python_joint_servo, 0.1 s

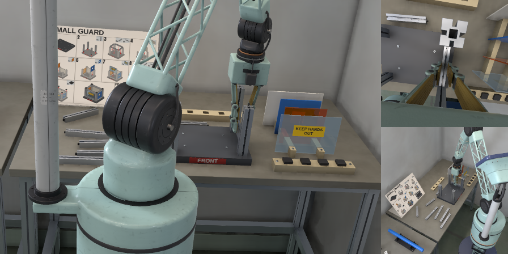R joints 35 34 125 0 21 -35, 532 -346 90, 0 1 -100, 0 -100 -1, 19. Torso joints 161. Base. Camera -1125 38 888, 89 -12 -44, -8 -99 9
arm.servo_j([0.605, 0.595, 2.182, 0.007, 0.371, -0.610])
arm.gripper.move(0.019)
torso.move(0.161)
base.move(0.000, 0.000, 0.000)

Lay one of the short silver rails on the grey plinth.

arm.servo_j([0.604, 0.630, 2.197, 0.006, 0.313, -0.609])
arm.gripper.move(0.000)
